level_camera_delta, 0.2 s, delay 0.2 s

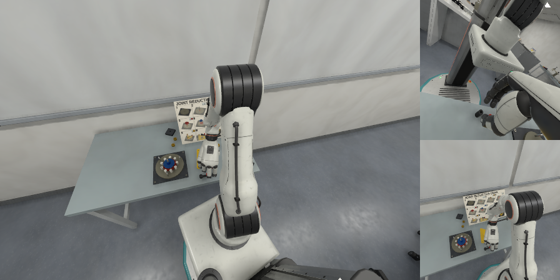R 15 736 383, -1 100 -6, -13 -6 -99, 27, tips 22 42 176, 33 91 178, 9 91 178, -14 57 93, -30 55 84. Camera 804, 0 77 64, 100 0 0

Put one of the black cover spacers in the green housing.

R502511500500500499501t500500500i500500500m500500500r500500500l500500500
